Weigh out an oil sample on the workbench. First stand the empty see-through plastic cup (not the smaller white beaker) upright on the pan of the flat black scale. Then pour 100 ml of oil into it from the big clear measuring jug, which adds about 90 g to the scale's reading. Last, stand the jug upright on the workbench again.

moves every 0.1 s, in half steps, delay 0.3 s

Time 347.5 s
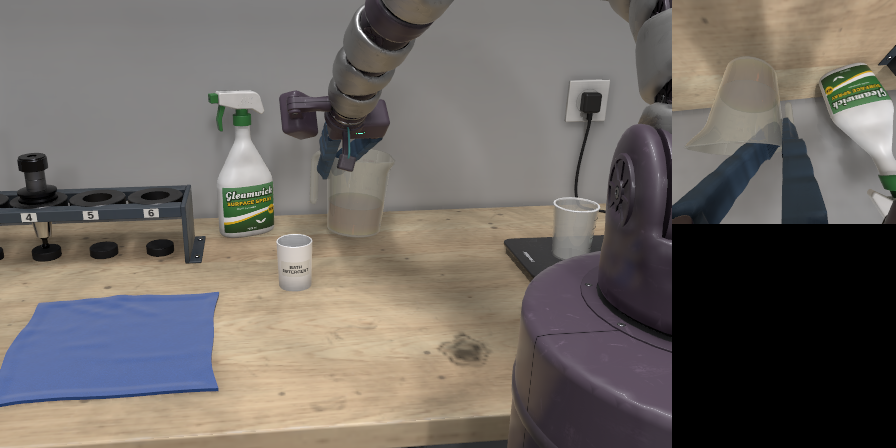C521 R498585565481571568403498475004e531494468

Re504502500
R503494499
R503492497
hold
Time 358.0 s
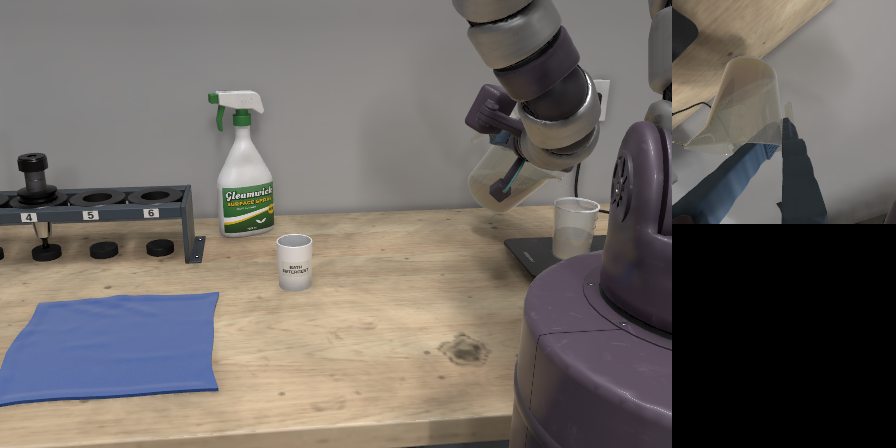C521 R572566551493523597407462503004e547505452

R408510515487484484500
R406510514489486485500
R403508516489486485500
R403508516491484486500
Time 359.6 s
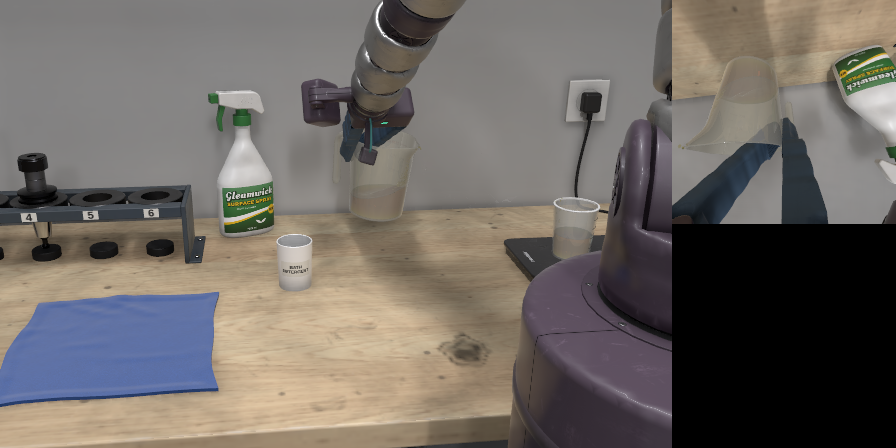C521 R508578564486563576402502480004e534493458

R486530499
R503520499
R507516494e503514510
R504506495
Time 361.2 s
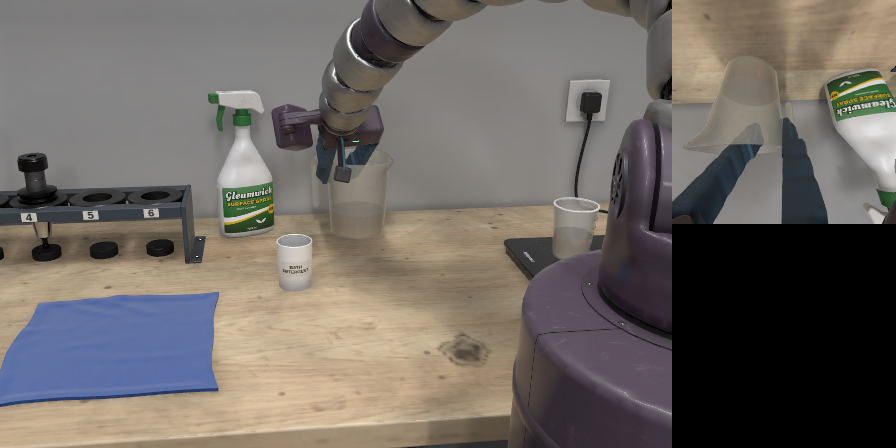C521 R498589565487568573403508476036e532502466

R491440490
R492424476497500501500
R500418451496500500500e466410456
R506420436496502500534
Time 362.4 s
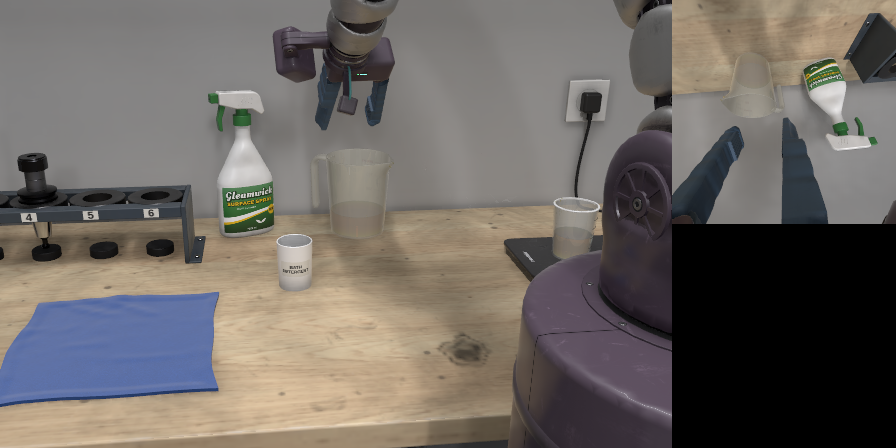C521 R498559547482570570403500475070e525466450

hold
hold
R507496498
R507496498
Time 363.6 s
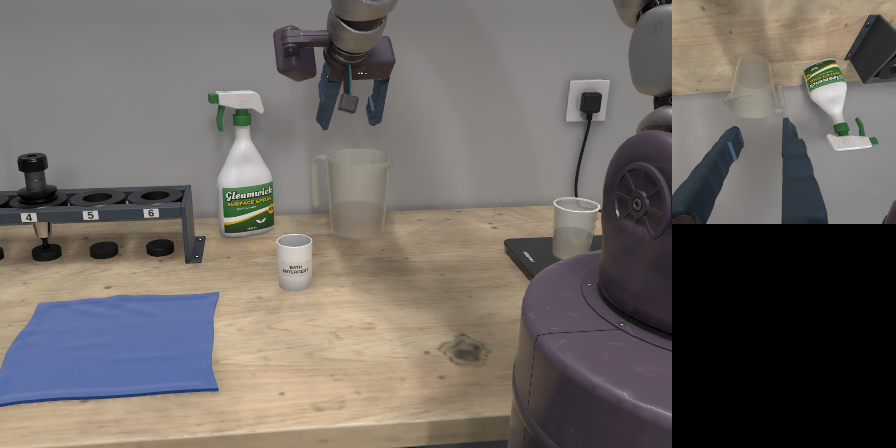C521 R499559547483570569403500475070e525466450

hold
hold
hold
hold
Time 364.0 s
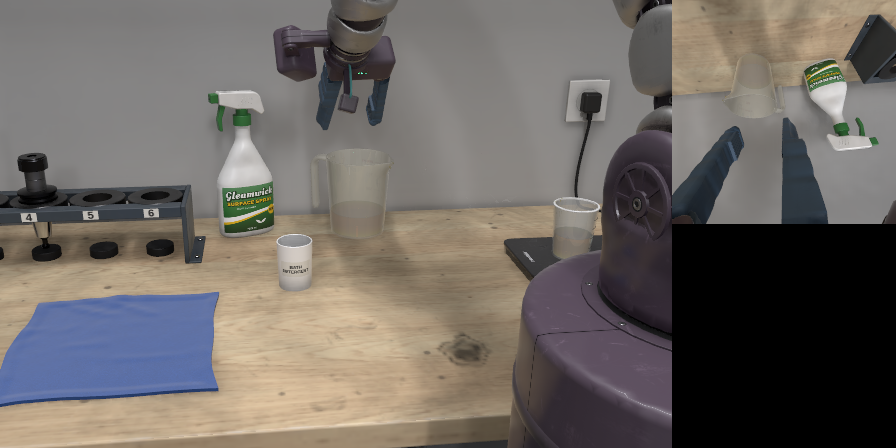C521 R499559547483570569403500475070e525466450

hold
hold
hold
hold
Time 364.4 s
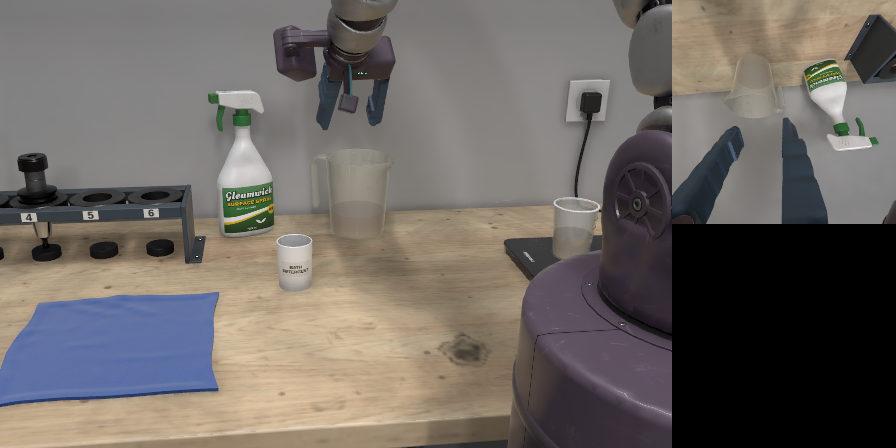C521 R499559547483570569403500475070e525466450

done
